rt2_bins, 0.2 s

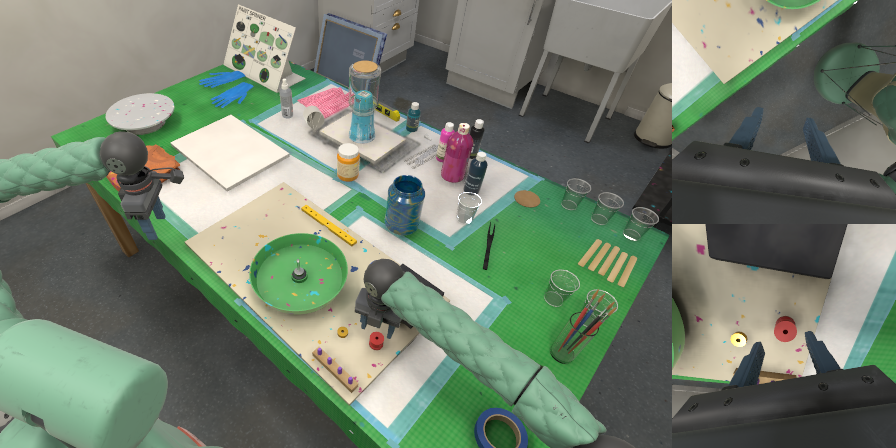R 574 -268 90, 0 1 -100, 0 -100 -1, 57. L 497 279 318, 0 0 -100, -92 -39 0, 57. Base. Camera 8 -401 1061, 64 28 -72, 39 -92 0

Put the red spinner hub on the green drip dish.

0 128 127 117 128 128 128 122 129 128 128 128 128 128 122 128 128 128
